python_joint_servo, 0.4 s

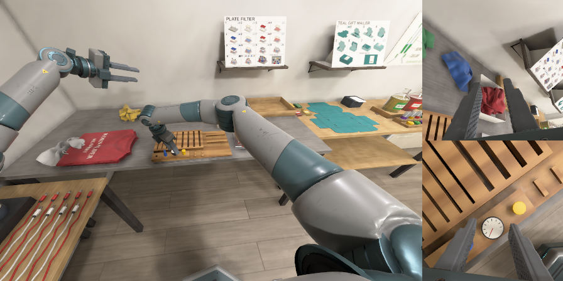R joints 89 2 -102 63 -100 86 120, 729 -2 62, 14 -22 -97, -84 -54 0, 50. L joints 87 28 -60 62 -79 48 -136, 907 94 416, 57 -74 -35, -3 -45 89, 34. Torso joints 682. Base. Head -18 41. Camera 138 -25 616, 72 -24 -66, -31 -95 0
right.servo_j([1.545, 0.031, -1.778, 1.106, -1.738, 1.498, 2.098])
right.gripper.move(0.050)
left.servo_j([1.511, 0.480, -1.056, 1.074, -1.371, 0.843, -2.367])
left.gripper.move(0.034)
torso.move(0.682)
base.move(0.000, 0.000, 0.000)
head.move(-0.319, 0.712)

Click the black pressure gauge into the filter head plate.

right.servo_j([1.527, 0.031, -1.786, 1.092, -1.749, 1.482, 2.091])
right.gripper.move(0.042)
left.servo_j([1.511, 0.481, -1.056, 1.076, -1.371, 0.843, -2.366])
